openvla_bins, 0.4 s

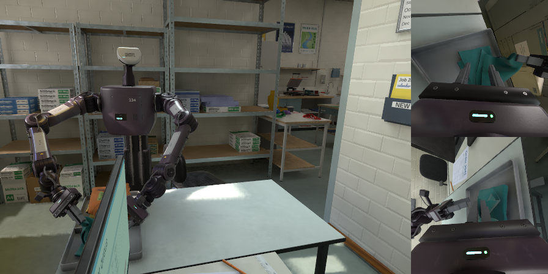R -470 314 979, 73 63 -26, -65 76 0, 6. L -339 349 988, -67 70 -23, -74 -65 16, 42. Base. Camera 662, 2 -97 -24

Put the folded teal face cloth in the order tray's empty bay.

123 131 130 128 128 128 14 115 132 123 98 166 112 98 128 128 128
